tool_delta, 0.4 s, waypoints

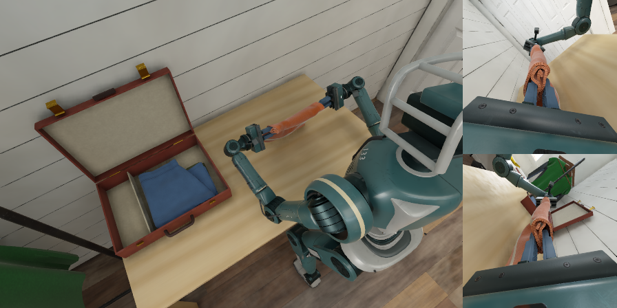R 316 825 761, -87 11 -48, -28 -92 29, 11. L 110 825 644, 87 10 48, 21 81 -55, 11. Base. Camera 1006, -8 84 54, 100 9 0

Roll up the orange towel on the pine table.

R500496500500500467497 L499504499499500532497 B500500500
